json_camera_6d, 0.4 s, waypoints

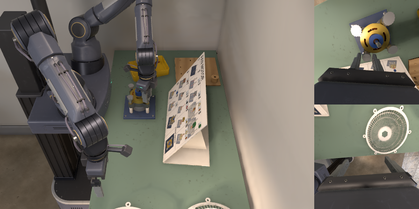R -168 219 937, 0 69 73, 0 73 -69, 110. L -45 -35 1372, 0 69 72, 40 -66 63, 33. Base. Camera 1086, 0 -69 -73
{"right": {"position": [-0.168, 0.219, 0.937], "rotation": [1.000, -0.001, -0.001, -0.001, 0.727, -0.687], "gripper": 0.110}, "left": {"position": [-0.045, -0.035, 1.372], "rotation": [-0.916, -0.288, 0.279, 0.400, -0.664, 0.631], "gripper": 0.033}, "base": [0.000, 0.000, 0.000]}

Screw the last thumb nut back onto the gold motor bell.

{"right": {"position": [-0.168, 0.219, 0.937], "rotation": [1.000, -0.001, -0.002, -0.001, 0.726, -0.687], "gripper": 0.110}, "left": {"position": [-0.044, -0.034, 1.371], "rotation": [-0.849, 0.385, -0.361, -0.528, -0.615, 0.586], "gripper": 0.033}, "base": [0.000, 0.000, 0.000]}
